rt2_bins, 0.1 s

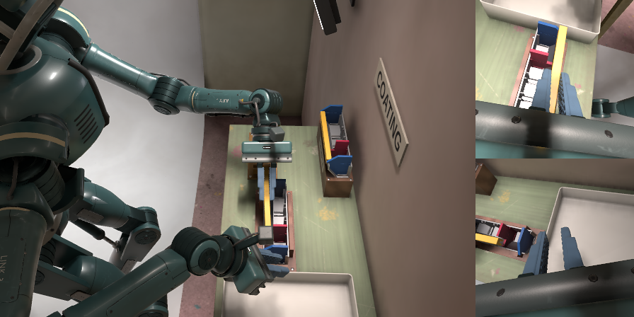R 451 -383 155, 71 12 -69, 17 -99 0, 19. L 484 -183 113, -16 -71 -69, -97 23 -1, 11. Base. Camera 295 -783 891, 14 68 -72, 98 -22 -1

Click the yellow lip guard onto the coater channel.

0 128 128 128 128 128 128 211 126 125 122 128 128 126 254 128 128 128
